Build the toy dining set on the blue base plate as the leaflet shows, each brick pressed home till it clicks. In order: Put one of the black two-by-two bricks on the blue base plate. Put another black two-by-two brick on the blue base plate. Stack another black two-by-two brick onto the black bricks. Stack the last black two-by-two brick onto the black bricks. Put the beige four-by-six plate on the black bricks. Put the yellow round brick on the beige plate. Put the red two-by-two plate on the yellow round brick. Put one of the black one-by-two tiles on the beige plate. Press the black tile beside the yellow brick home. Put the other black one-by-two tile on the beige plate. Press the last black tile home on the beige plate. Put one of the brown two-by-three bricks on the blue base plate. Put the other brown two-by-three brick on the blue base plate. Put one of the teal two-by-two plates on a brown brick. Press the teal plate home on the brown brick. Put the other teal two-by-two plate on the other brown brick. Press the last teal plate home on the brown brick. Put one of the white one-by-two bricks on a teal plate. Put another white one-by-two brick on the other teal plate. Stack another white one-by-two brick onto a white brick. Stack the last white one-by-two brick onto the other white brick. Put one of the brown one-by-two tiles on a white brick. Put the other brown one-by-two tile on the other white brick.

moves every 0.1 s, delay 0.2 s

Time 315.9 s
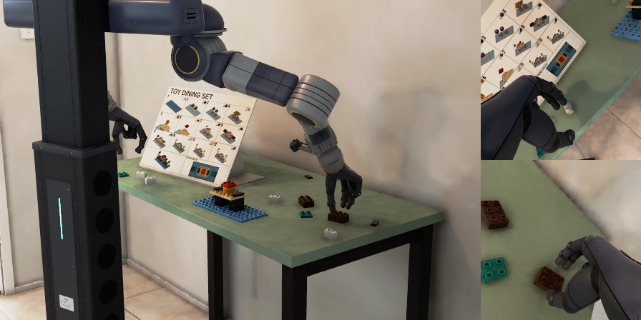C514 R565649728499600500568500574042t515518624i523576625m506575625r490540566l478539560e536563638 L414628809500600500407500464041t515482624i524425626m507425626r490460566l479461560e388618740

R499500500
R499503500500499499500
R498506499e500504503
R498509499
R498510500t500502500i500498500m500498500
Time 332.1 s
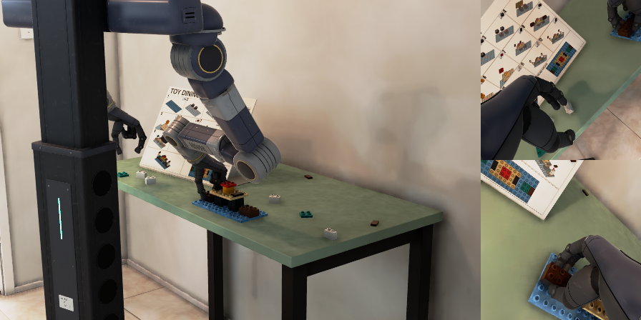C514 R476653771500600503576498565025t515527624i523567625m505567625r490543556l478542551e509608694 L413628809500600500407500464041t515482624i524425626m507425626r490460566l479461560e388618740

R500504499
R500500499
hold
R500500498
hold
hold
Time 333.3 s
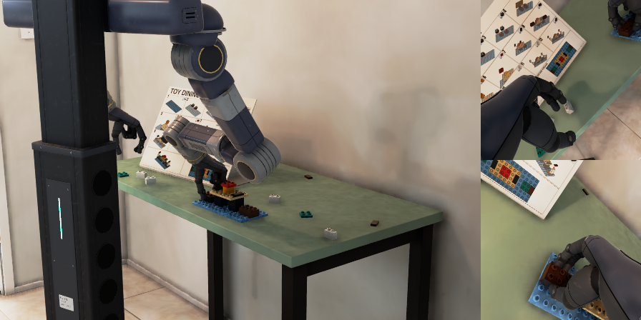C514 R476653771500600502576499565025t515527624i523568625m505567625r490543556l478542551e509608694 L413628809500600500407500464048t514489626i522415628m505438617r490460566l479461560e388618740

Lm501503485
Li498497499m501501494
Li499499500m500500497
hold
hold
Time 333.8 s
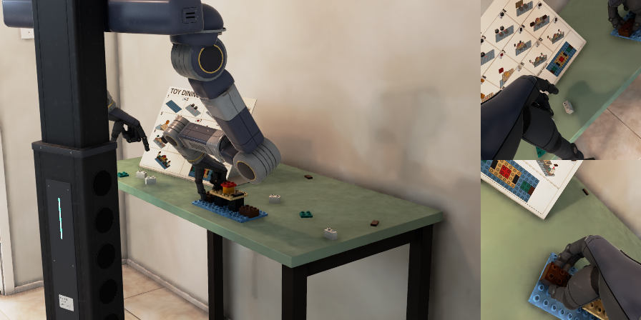C514 R476653771500600502576499565025t515527624i523568625m505567625r490543556l478542551e509608694 L413628809500600500407500464071t515512623i516395624m506457577r490460566l479461560e388618740

Rt503526491i499487497m500488496 L498498503t500496501i500510502
Rt501509498i500496499m500496499 L497497508499499500500t500489501i500511501
Rt500499500i500501500m500501500 L496498512498498499500t500487501i500512501
Rt500498500i500502500m500502500 L495499516498498499500t500488499i500512492
Rt500497500i500503500m500503500 L493500520498497499500t500490493i500513486
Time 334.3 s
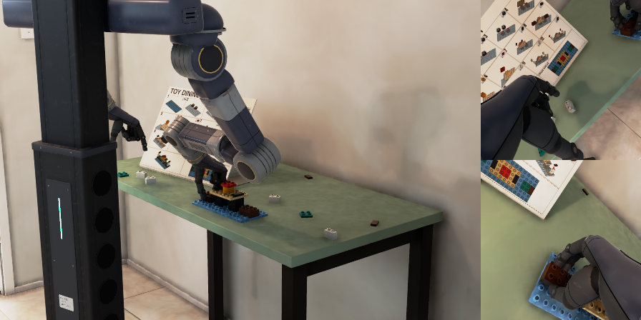C514 R476653770500600502576499565026t515527624i524568625m506568625r490543556l478542551e509608694 L413627811500600499407500463062t516507624i515403625m506457575r490460566l479461560e388618742

R500499500t500496500i500504500m500504500 L492501523498497499500t500488485i501512483
R500491500t500493500i500506500m500505500r500500503l500499504 L491504525497497498500t500489484i501508489
R501481498t500495500i500503500m500503500r500499504l500499503e504496506 L490507527497496498500t500493490i500503496
R505469495500498500500r500498507l501498506e510493503 L490509527497496499500t500495495i500502499
R512460491500494500500r500499504l500500503e516491497 L491510526498497499500t500496500i501505499m500500499r500500499l500500499
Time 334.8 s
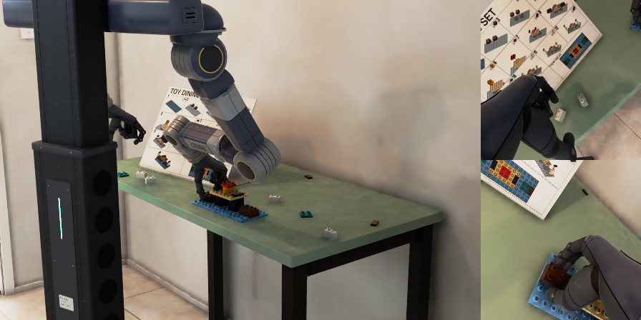C514 R476650771500600502576499565040t515520624i524575625m506574625r490542558l478541553e510607695 L409629825504600493409500458030t516485609i516424608m506457575r490460566l479461560e386615756

R523462484500490500500r500501503l500500503e526488482 L492513525498497499500t500499499i500501500m501500500r500500499l500500499
R532468476500486500500t500501500r500500502l500500502e534484467 L492516523498497499500t500500499r500499500l500499500
R538475472500483500500r500500502e539476454 L493519520498497499500r500500501l500500501
R541481470499482500500e538467444 L494521518499497499500
R542486469499482500500r500499501l501500501e533459437 L495523515499498499500m499500500
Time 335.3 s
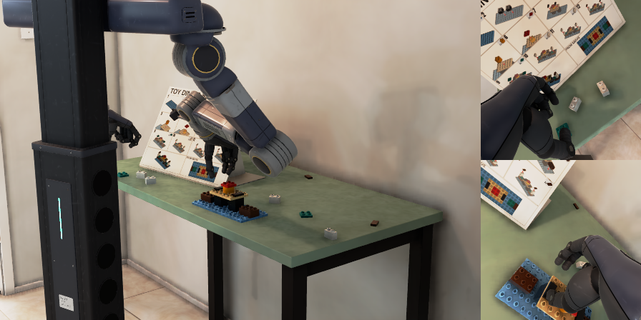C514 R486633764500600502566499575041t515518624i524575625m506574625r490542563l478540557e521602687 L404636838506599488412500453026t516482607i516426607m507457574r490460566l479461559e385612765

R542490469499482500500r500499501 L495524513499498499500
R542492469499482500500 L496523508r500500499
R542494469500481500500r500500501l500499501 L498520505
R542497469500481500500e504431450 L499517502
R541499470500482500500e503426467 L499513501
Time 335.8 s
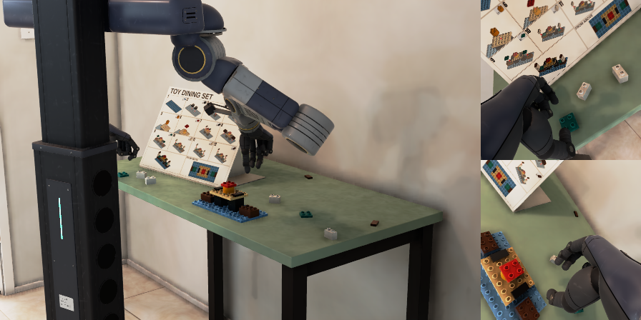C514 R509626747500600500535500594041t515519624i524575625m506574625r490540565l479540559e536578652 L402649846509598485414500449026t516482606i516425607m506457574r490460567l479461560e384610769

R536501474500484500500e503430485 L499511500500499500500
R530503479500487500500e501445495 L499508500e500500500
R523504485501491500500e498475496 L500504500e500500499
R515505490501494500500e496496494 L500501499
R506504494500496500500
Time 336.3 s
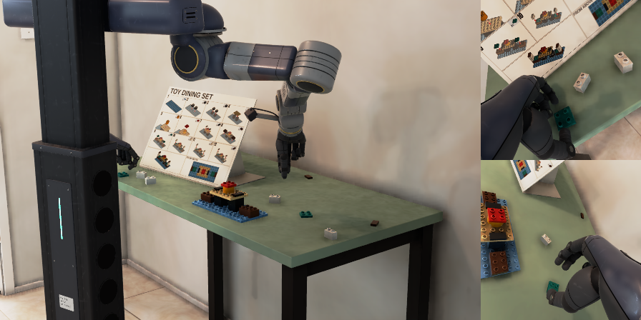C514 R531626731500600500503500600041t515519624i524575625m506574625r490540566l478539560e537541634 L401657847509598485414500449026t516482606i516425607m506457574r490460566l479461560e384610769

hold
L499500500
hold
hold
hold
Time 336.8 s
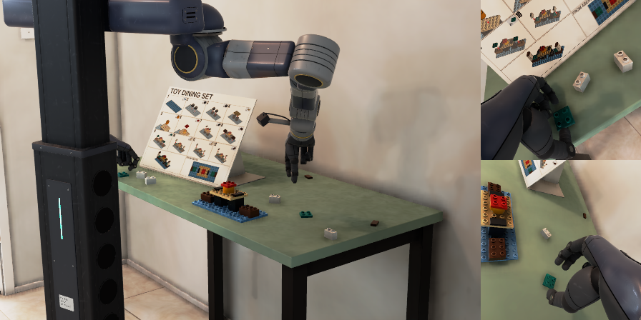C514 R534628729500600500498500600041t515519624i524575625m506574625r490540566l478539560e536541634 L402657847509599485414500449026t516482606i516425607m506457574r490460566l479461560e384610769

hold
R498499499
hold
hold
hold
L500501499
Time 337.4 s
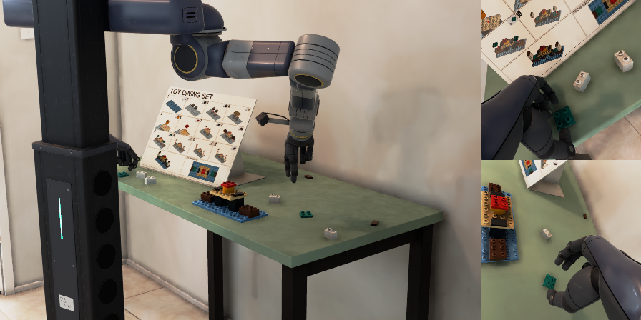C514 R533627729500600500498500600041t515519624i524575625m506574625r490540566l478539560e536541634 L401657847509599485414500449026t516482606i516425607m506457574r490460566l479461560e384610769

L501502500500501499500
L501503500
L500504500
L500505499
L499504499
L499503499
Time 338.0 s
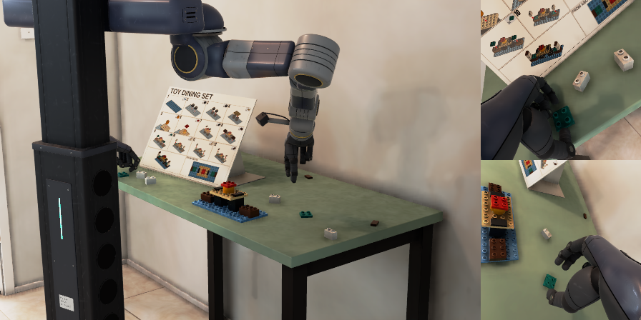C514 R533627729500600500498500600041t515519624i524575625m506574625r490540566l478539560e536541634 L402659847509598485414500449026t516482606i516425607m506457574r490460566l479461560e384610770

L499502500
L500502499
L500502499
L499502499
L499503499
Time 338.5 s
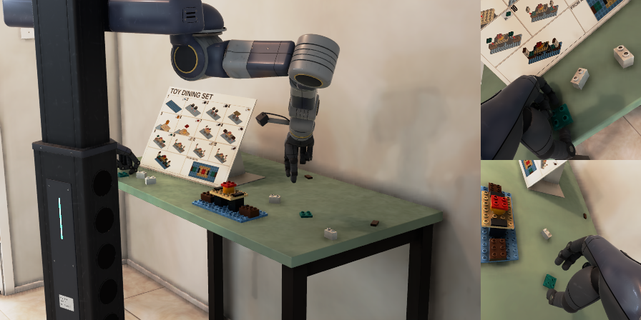C514 R533627729500600500498500600041t515519624i524575625m506574625r490540566l478539560e536541634 L402660847509598485414500449026t516482606i516425607m506457574r490460566l479461560e384610770

L500504500
L499500500
L500500499t500500501
hold
hold
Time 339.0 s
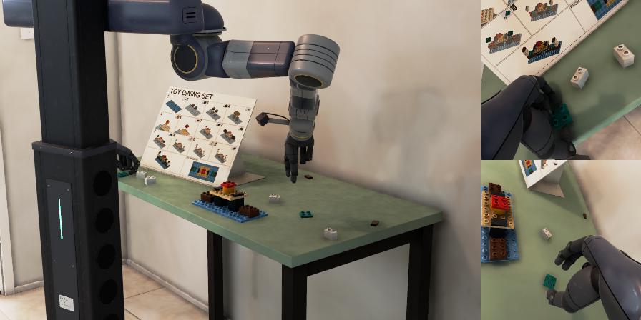C514 R533627729500600500498500600041t515519624i524575625m506574625r490540566l478539560e536541634 L402660847509598485414500449026t516482606i516425607m506457574r490460566l479461560e384609770

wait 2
Lt500497500i500503500
Lt500495500i500505500
hold
Li500505500
Li500505500
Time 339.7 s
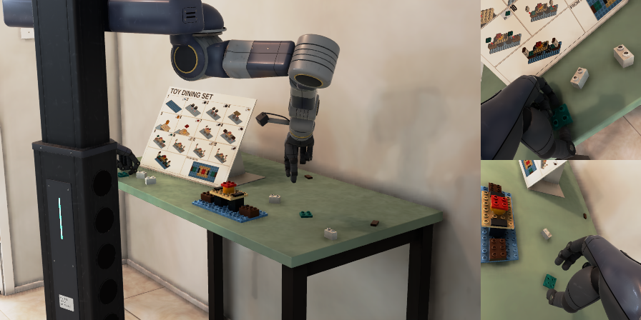C514 R533627729500600500498500600041t515519624i524575625m506574625r490540566l478539560e536541634 L402660847509598485414500449023t517480606i517428608m506457574r490460566l479461560e384610770

Li500505500
Lt501497500i501505500
Lt500500499i500501500
Lt500498499i500502498m500500498r500499498l500500498
Lt500498499m500500497r500500497l501500497
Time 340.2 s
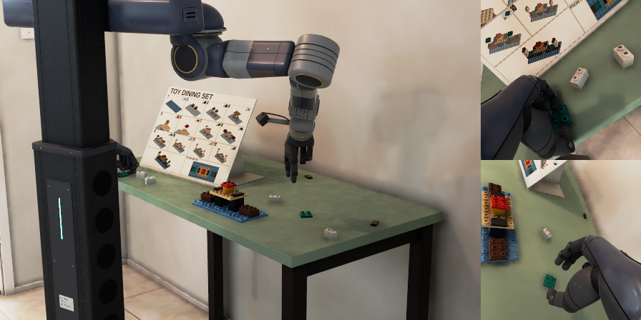C514 R533627729500600500498500600041t515519624i524575625m506574625r490540566l478539560e536541634 L402660847509598485414500449017t517477606i517434608m506457574r490460566l479461560e384610770

Lt500497500i500503499m500500497r500500497
Lm501500497r500500497l501499497
Lm501500497r500500497
Li501504499m500500497l500500498
Lm500500497r500499498l500499498
hold
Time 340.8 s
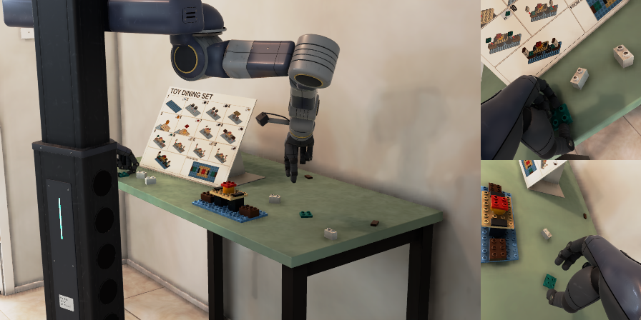C514 R533627729500600500498500600041t515519624i524575625m506574625r490540566l478539560e536541634 L402660847509598485414500449016t517475607i517433608m507457569r490460561l479460555e384610770

L499496499
L500492499
L502487498
L505483494
L514482484500499500500i500503499m500499500
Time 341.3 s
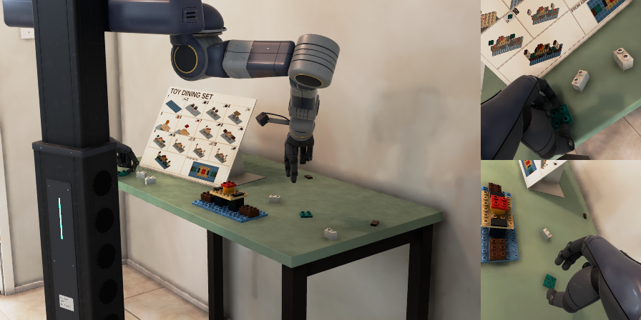C514 R533627729500600500498500600041t515519624i524575625m506574625r490540566l478539560e536541634 L402658847509598485414500449015t517475607i518433608m507457567r491459559l479459554e384610770

L524483474500498500500
L531486468500498500500m500500501l500500501
L533489465500498500500r499500501
L534492464
L534494465499498500500
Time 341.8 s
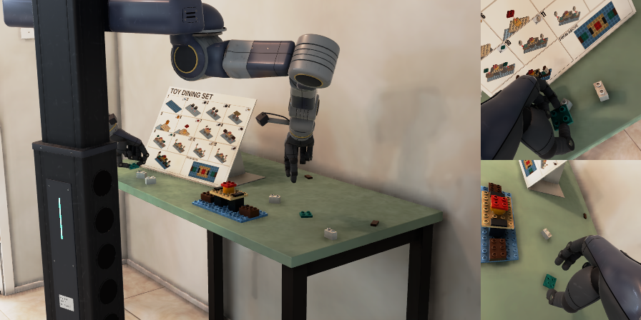C514 R533627729500600500498500600041t515519624i524575625m506574625r490540566l478539560e536541634 L414649835509599486415500447016t517475607i517433608m507456567r490459560l479459554e387614759

L534496465i501504499
L534496464500498499500r500500499l500500499
L534497464500498499500m500500499
L535497464500498499500r500499499
L534498464500498500500
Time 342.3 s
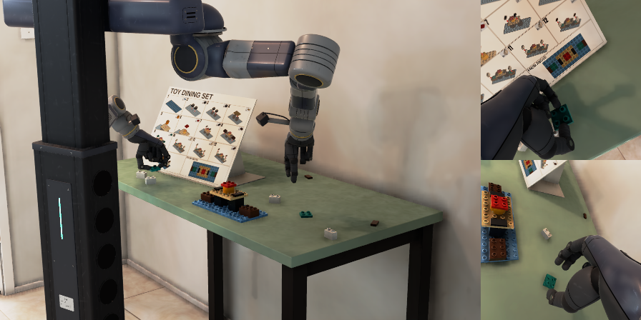C514 R533627729500600500498500600041t515519624i524575625m506574625r490540566l478539560e536541634 L433646815510599486417500444016t517475607i518433608m507456568r490459560l478459554e388618740

L534499464500498500500
L534499464500498499500
L534500464500498499500
L534501464
L534501465500498500500
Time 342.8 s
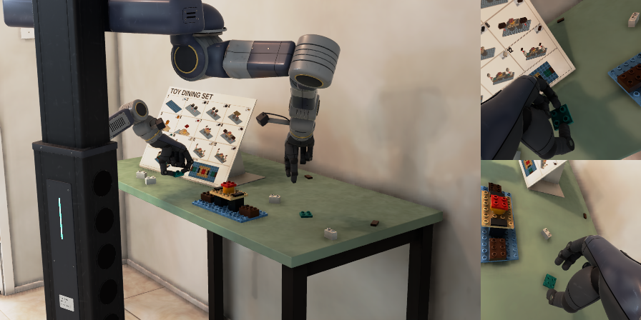C514 R534627729500600500498500600041t515519624i524575625m506574625r490540566l478539560e536541634 L455646792511598486420500440016t517475607i518433608m507456567r490458559l478459554e383617726

L534502465
L534503465500498499500
L530504469500498499500
L524506474499498499500
L514508484
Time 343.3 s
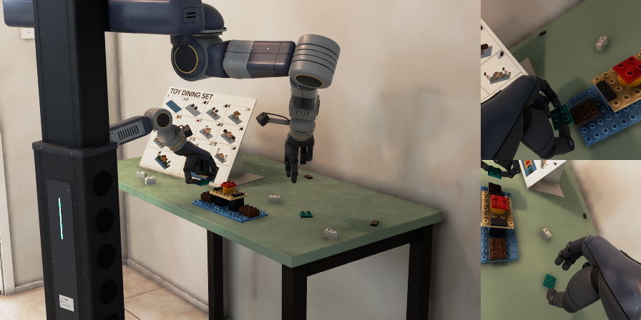C514 R534627729500600500498500600041t515519624i524575625m506574625r490540566l478539560e536541634 L473647775511599487421501438016t517475607i518433608m507456567r490458559l478459554e381617728

L505510493500499500500
L500507498
hold
hold
hold
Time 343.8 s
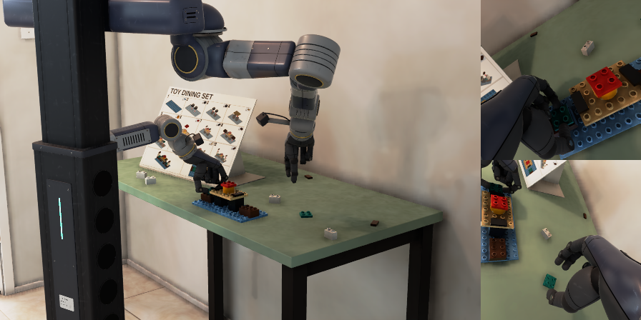C514 R534627729500600500498500600041t515519624i524575625m506574625r490540566l478539560e536541634 L478651769511598487423500437016t517475607i518433608m507456567r490458559l478459554e381617730

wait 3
L499499500
hold
hold
L499500501497500501500
L499500501494499503500t500496498i501506498r500500499
L499501501495499502500t500493497i501508497m500499498l501500499
L499502500r500499498l501499498
L498503500i501509497m500499497r500499498
